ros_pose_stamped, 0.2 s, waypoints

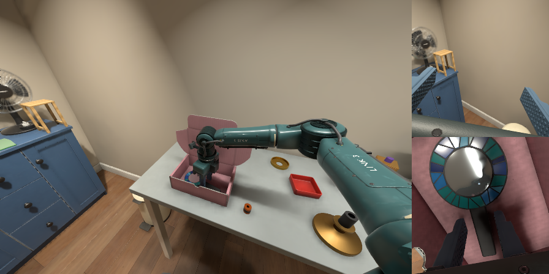R 493 -118 34, 0 2 -100, 67 -74 -1, 36. L 405 437 438, 99 7 -9, 4 -96 -29, 110. Base. Head -14 31. Camera 117 -22 479, 83 -21 -52, -25 -97 0
right_pose: {position: {x: 0.4930, y: -0.1182, z: 0.0338}, orientation: {x: -0.934, y: -0.358, z: -0.004, w: 0.008}}
right_gripper: {position: 0.0363}
left_pose: {position: {x: 0.4050, y: 0.4367, z: 0.4379}, orientation: {x: -0.734, y: 0.081, z: -0.664, w: 0.122}}
left_gripper: {position: 0.1100}
base: {forward: 0.0000, left: 0.0000, turn_left: 0.000}
head: {pan: -0.248, tilt: 0.545}

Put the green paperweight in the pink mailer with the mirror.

right_pose: {position: {x: 0.4930, y: -0.1182, z: 0.0938}, orientation: {x: -0.935, y: -0.354, z: -0.004, w: 0.006}}
left_pose: {position: {x: 0.4050, y: 0.4363, z: 0.4377}, orientation: {x: -0.734, y: 0.081, z: -0.664, w: 0.122}}
base: {forward: -0.0003, left: 0.0002, turn_left: 0.000}
